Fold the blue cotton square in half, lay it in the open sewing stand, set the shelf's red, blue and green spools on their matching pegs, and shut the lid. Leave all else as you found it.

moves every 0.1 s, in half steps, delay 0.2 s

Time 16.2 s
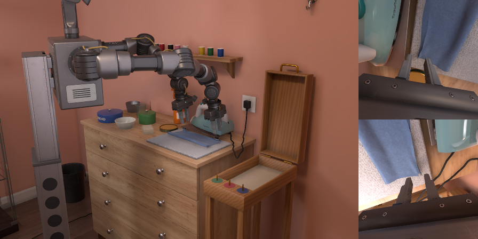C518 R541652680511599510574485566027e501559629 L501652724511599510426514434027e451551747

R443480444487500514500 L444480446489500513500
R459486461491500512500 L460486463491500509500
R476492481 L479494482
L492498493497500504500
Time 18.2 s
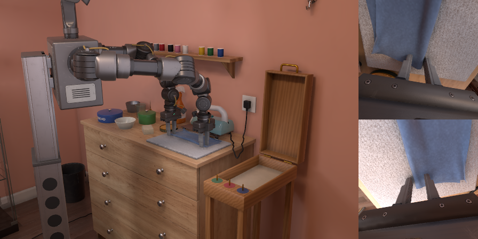C518 R526667669500600500574500568027e502566622 L485667715500600500427500432027e450562750

hold
hold
hold
hold
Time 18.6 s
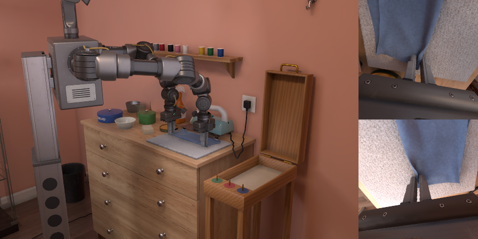C518 R526667670500600500574500568002e502566623 L485667715501600501427501432007e450562750

R502504499 L501502502
R503484501500500500500e502482495 L502482504
R507458505502500499500e506464494 L506456508
R517428516504500498500e504444500 L517430516502500499500
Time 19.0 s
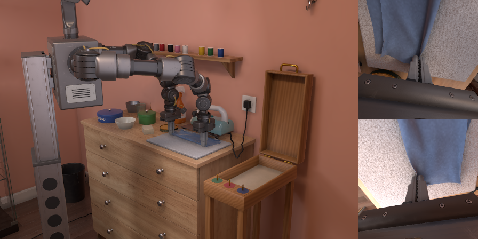C518 R526667670500600499573500568002e502566623 L485666714501600500427501432002e450562751

R523408522504500495500e503440501 L524410523504500495500
R524400523503500494500e501436502 L524400523506500494500
R519400519506500494500 L519400519505500493500
R510406510506500494500 L511404508506500494500
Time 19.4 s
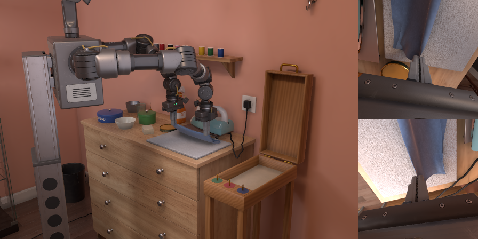C518 R530651673502600502573497568002e503556622 L489651718502600502427503432002e449552753

R504408503506500494500 L505408502506500494500
R496428497 L500428496505500497500
R496450497503500496500 L496452497504500498500e493458495
R497476499 L499476498
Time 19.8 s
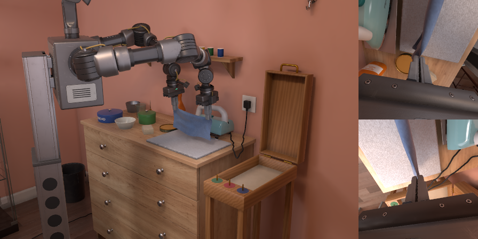C518 R532632675507600506573491568002e503543619 L491632720507600506427509432002e447538754

R498494501500500500500
R501500502
hold
hold
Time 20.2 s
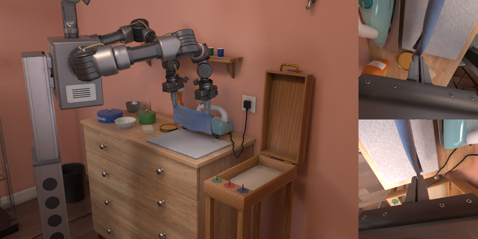C518 R531628675508599507573490568002e503539616 L491628719507599507427510433002e446532753

hold
hold
hold
hold
